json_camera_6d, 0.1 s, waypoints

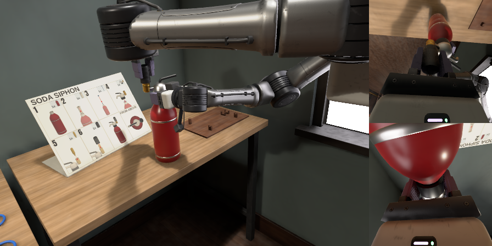R -81 -93 911, -64 -13 76, -75 32 -58, 52. L -131 -164 869, 8 91 40, 80 -30 52, 32. Base. Camera 518, -8 -91 -40
{"right": {"position": [-0.081, -0.093, 0.911], "rotation": [0.163, 0.939, 0.303, -0.750, 0.318, -0.581], "gripper": 0.052}, "left": {"position": [-0.131, -0.164, 0.869], "rotation": [-0.594, -0.278, 0.755, 0.801, -0.297, 0.520], "gripper": 0.032}, "base": [0.000, 0.000, 0.000]}

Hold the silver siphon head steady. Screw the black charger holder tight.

{"right": {"position": [-0.081, -0.094, 0.911], "rotation": [0.170, 0.937, 0.307, -0.739, 0.327, -0.590], "gripper": 0.070}, "left": {"position": [-0.131, -0.165, 0.868], "rotation": [-0.577, -0.284, 0.766, 0.813, -0.291, 0.504], "gripper": 0.052}, "base": [0.000, 0.000, -0.001]}
